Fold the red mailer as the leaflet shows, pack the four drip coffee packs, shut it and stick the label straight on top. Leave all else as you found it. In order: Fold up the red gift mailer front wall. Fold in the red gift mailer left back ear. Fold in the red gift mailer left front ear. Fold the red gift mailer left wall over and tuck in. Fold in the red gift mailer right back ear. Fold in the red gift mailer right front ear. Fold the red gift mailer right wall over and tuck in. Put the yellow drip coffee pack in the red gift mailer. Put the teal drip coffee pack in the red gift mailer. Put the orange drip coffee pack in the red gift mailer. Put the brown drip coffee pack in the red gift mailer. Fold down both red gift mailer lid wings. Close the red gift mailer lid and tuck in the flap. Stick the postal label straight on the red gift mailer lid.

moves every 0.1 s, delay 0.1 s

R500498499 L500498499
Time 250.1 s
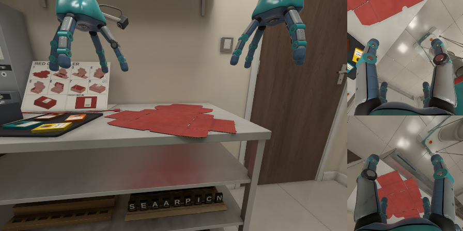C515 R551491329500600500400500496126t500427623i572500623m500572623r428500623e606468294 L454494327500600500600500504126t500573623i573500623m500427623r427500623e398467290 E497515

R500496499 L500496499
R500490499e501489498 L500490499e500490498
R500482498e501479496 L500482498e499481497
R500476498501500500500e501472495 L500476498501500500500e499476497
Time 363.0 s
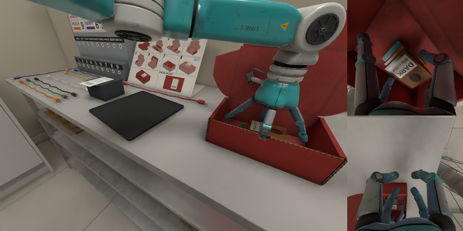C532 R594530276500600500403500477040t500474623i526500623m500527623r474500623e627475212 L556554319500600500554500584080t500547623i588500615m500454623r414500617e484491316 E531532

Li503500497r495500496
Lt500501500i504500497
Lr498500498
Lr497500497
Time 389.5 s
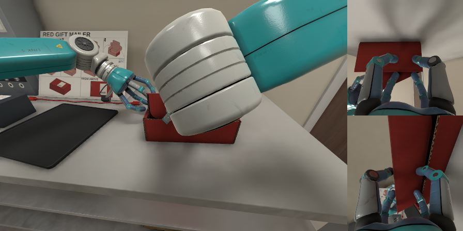C531 R506537322503554584428559465063t500462623i539500623m500538623r461500623e571484291 L478548349577564496459554574044t500529623i529500623m500471623r472500623e399508291 E506532

R501501499482500500500 L498513497
R501503499482500500500i499500500r502500500 L498505498500499504500
R500506498482500501500i498500500 L497495498500498504500
R500506497483500501500 L487484495500498503500m500506499r501500500
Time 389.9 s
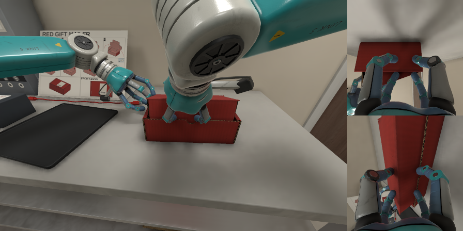C532 R506538321503574567428548450062t500462623i539500624m500538623r461500623e574482290 L478547348575566496457553573043t500529623i529500623m500472624r472500623e398507290 E506532

R500507497484500500500 L476473493m500503499r499500500
R499510497484500500500r503500501 L468474488m500497500r499500500
R499513497485500501500 L466481486m500495500
R500512498491500500500e500504499 L478489491m500495500
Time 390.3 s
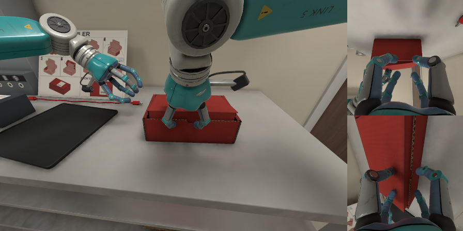C532 R506543319502588547427533440062t500462623i538500624m500538623r462500623e576483290 L467538344574567498455552572040t500529623i529500623m500476623r472500623e388502287 E506532

R500508499497500500500e498501500
R500504499499500500500e499501500
Rr502500499
hold
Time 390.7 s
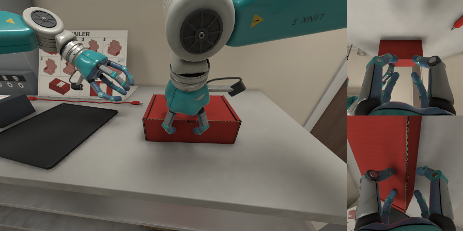C532 R506546319501591542427530439062t500462623i538500624m500538623r462500624e576485290 L463537343574567497455552572043t500529623i529500623m500472623r471500623e383501284 E506532

L500499499
R502497499t500505500i495500500m500496500r506500500 L495499497501500500500
R506485501499499501500t500509500i491500500m500491500r508500500 L472498489508497504500
R511473504499499503500t500505499i492500498m500493499r507500499 L448496479515495508500
R521475507497498505500t500510497i485500495m500485496r514500496 L437495473517495510500
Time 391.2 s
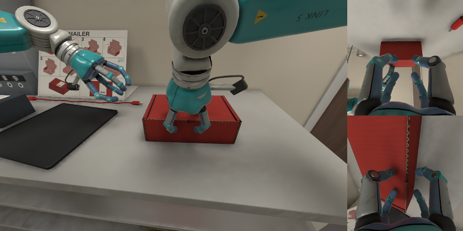C532 R507544319501591541427529438055t500466623i535500624m500535623r467500623e577483289 L458537341572569502453548574044t500529623i529500623m500472623r471500623e378499280 E506532

R532484510496497508500t500503500i496500500m500497500r503500500 L437496474518494510500
R538491512495497509500t500502500i498500500m500498500r502500500 L438497475518494510500
R537493512494497509500t500506499i493500498m500493498r507500498 L438497474517494510500
R536492512495497509500t500501500i499500500m500499500r501500500 L437496474517495510500
